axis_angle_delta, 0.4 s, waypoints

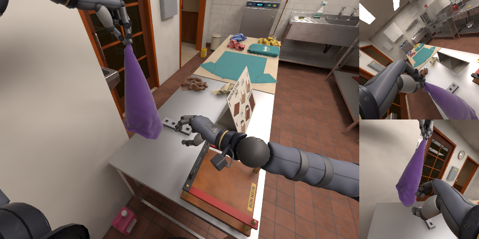R 435 87 307, 11 65 -75, 63 54 56, 32, tips 15 23 124, 24 70 126, 6 71 125, -10 40 66, -22 39 60. L 546 284 560, 27 -16 -95, -82 49 -31, 0, tips 14 -41 125, 24 -49 125, 6 -50 126, -10 -43 56, -22 -42 51. Base. Head 14 45. Camera 129 20 694, 69 17 -71, 24 -97 0

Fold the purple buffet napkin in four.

right position: 0.2 -0.5 0.2; rotation: 0.42 0.74 -0.52 10.7; gripper: 3.3; thumb: 0.0 0.0 0.0; index: 0.0 0.0 0.0; middle: 0.0 0.0 0.0; ring: 0.0 0.0 0.1; little: 0.0 0.0 0.0
left position: -1.6 -1.0 0.5; rotation: 0.00 0.00 -1.00 15.6; thumb: 0.2 -1.3 -0.4; index: -0.2 0.6 -0.2; middle: 0.0 0.6 -0.3; ring: 0.0 0.0 0.0; little: 0.0 0.0 0.0
base: 0.0 0.0 0.0
